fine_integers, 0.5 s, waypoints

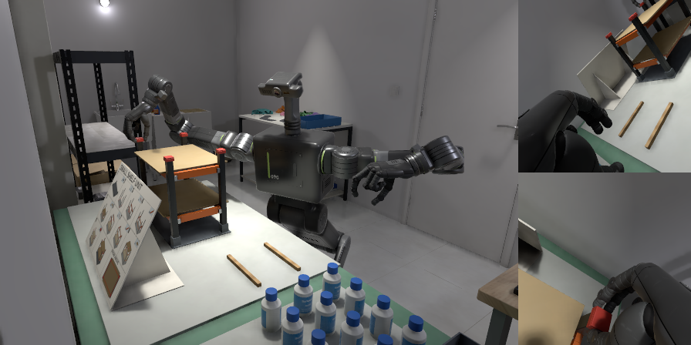R 358 -499 319, 0 -1 -100, 88 -48 0, 24, tips 15 24 125, 24 62 126, 6 64 126, -10 40 66, -22 39 59. L 304 371 243, 21 -38 -90, -43 79 -43, 44, tips 15 -17 124, 24 -76 126, 7 -76 125, -10 -40 66, -21 -39 59. Base. Camera 1225 610 598, -80 -51 -30, -54 84 0
35828,-49918,31894,26954,15995,-113,2379,1502,2393,12495,2439,6158,12623,628,6387,12564,-982,4042,6608,-2171,3912,5923,30434,37129,24299,-7220,28647,-6509,4415,1533,-1701,12406,2354,-7643,12551,657,-7588,12489,-986,-4018,6589,-2149,-3909,5938,0,0,0

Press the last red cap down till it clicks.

35794,-49916,32236,26955,16000,-117,780,1599,3479,12299,2327,6090,12527,632,6020,12457,-978,4040,6089,-2056,3911,5583,30414,37142,24296,-7222,28649,-6508,4464,1529,-1700,12401,2363,-7593,12550,660,-7593,12485,-991,-3989,6572,-2101,-3916,5889,6,-2,2
